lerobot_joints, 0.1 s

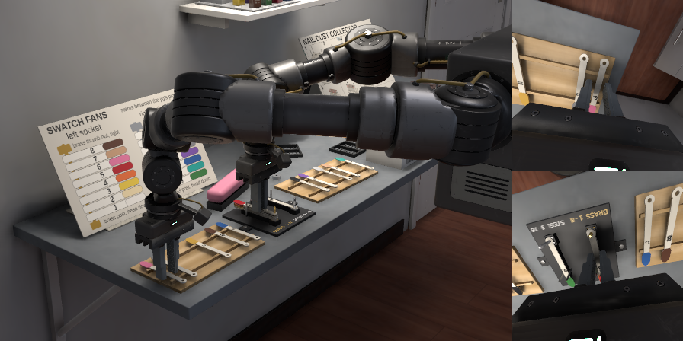R joints 90 -19 -116 41 -73 19 155, 590 49 44, 0 -1 -100, 4 100 -1, 9. L joints 96 37 -122 80 -62 10 131, 580 368 27, 0 0 -100, 5 100 0, 21. Torso joints 688. Base. Camera -304 1290 743, 55 -75 -37, -81 -59 0
{"right_j1.pos": 90.4, "right_j2.pos": -18.8, "right_j3.pos": -116.0, "right_j4.pos": 41.2, "right_j5.pos": -72.6, "right_j6.pos": 19.3, "right_j7.pos": 155.4, "right_grip.pos": 8, "left_j1.pos": 96.4, "left_j2.pos": 36.9, "left_j3.pos": -122.5, "left_j4.pos": 80.0, "left_j5.pos": -62.5, "left_j6.pos": 9.8, "left_j7.pos": 131.3, "left_grip.pos": 19, "t1.pos": 687.6, "forward.pos": 0.0, "left.pos": 0.0, "turn_left.pos": 0.0}

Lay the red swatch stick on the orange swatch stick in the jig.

{"right_j1.pos": 90.2, "right_j2.pos": -19.1, "right_j3.pos": -116.3, "right_j4.pos": 40.7, "right_j5.pos": -72.5, "right_j6.pos": 19.5, "right_j7.pos": 155.2, "right_grip.pos": 0, "left_j1.pos": 96.3, "left_j2.pos": 37.0, "left_j3.pos": -122.5, "left_j4.pos": 79.9, "left_j5.pos": -62.4, "left_j6.pos": 9.7, "left_j7.pos": 131.2, "left_grip.pos": 19, "t1.pos": 687.7, "forward.pos": -0.1, "left.pos": 0.0, "turn_left.pos": 0.0}
